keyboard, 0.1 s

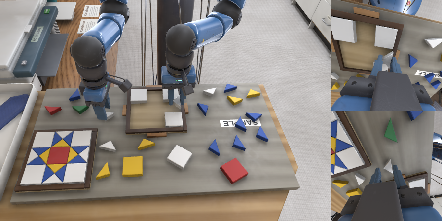R -179 608 494, 0 100 0, 8 0 100, 36. L 46 601 536, 1 100 0, 100 -1 6, 25. Base. Camera 669, 2 77 63, 100 -2 0

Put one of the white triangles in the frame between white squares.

R> d1 f4 w1 L> f5 x4
